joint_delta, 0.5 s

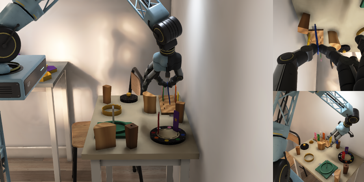R joints -37 47 -52 109 74 67 133, 703 117 990, 6 46 -89, -99 12 -1, 0, tips 0 -13 175, 30 94 176, 0 8 178, -30 97 175. Torso joints 554. Camera 561 -1280 1462, 1 94 -34, 100 -1 -1

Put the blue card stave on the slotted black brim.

R568466469541507490373500t500510496i500500500m500485493r500498501
